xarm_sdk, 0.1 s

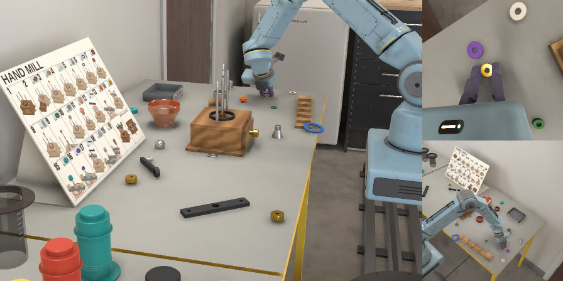R 506 -347 775, -15 -57 -81, -97 25 1, 21. Base. Camera 232 1560 1312, 23 -91 -35, -97 -25 2
arm.set_servo_cartesian([506.4, -347.1, 774.9, 179.6, -36.2, -104.5])
arm.set_gripper_position(247)
base.move(0.0, 0.0, 0.0)

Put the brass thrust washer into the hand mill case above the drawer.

arm.set_servo_cartesian([506.6, -345.7, 780.9, 179.6, -36.2, -104.5])
arm.set_gripper_position(11)
